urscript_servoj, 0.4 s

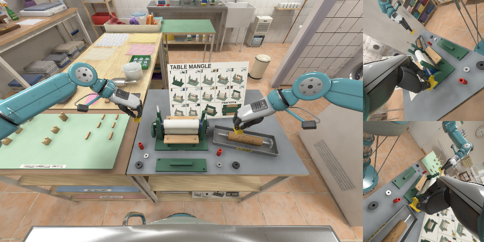R joints 97 66 -103 114 110 -48 -55, 416 -216 201, 17 -1 -98, 1 100 0, 0, tips 15 37 124, 17 55 125, 6 44 64. L joints 68 49 -66 94 98 -66 -57, 491 187 184, 17 0 -99, 1 100 0, 0, tips 15 -38 124, 17 -55 125, 6 -44 63. Torso joints 402. Base. Head 0 50. Camera 116 0 594, 64 0 -77, 0 -100 0
servoj([1.6860, 1.1516, -1.7914, 1.9892, 1.9196, -0.8432, -0.9623]) # right
rq_move(255) # right
set_thumb([0.015, 0.037, 0.124]) # right
set_index([0.017, 0.055, 0.125]) # right
set_middle([0.006, 0.044, 0.064]) # right
servoj([1.1912, 0.8543, -1.1451, 1.6382, 1.7101, -1.1491, -1.0002]) # left
rq_move(255) # left
set_thumb([0.015, -0.038, 0.124]) # left
set_index([0.017, -0.055, 0.125]) # left
set_middle([0.006, -0.044, 0.063]) # left
set_torso([0.402])
set_base([0.000, 0.000, 0.0000])
set_head([-0.0013, 0.8738])

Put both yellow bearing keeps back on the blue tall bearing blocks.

servoj([1.7700, 0.9303, -1.7386, 1.8504, 1.9640, -0.9024, -0.8365]) # right
set_thumb([0.016, 0.047, 0.121]) # right
set_index([0.018, 0.046, 0.122]) # right
set_middle([0.006, 0.044, 0.063]) # right
servoj([1.3285, 0.7675, -1.1297, 1.6454, 1.7159, -1.2435, -0.8499]) # left
set_thumb([0.016, -0.048, 0.121]) # left
set_index([0.017, -0.046, 0.122]) # left
set_torso([0.403])
set_head([-0.0026, 0.8736])
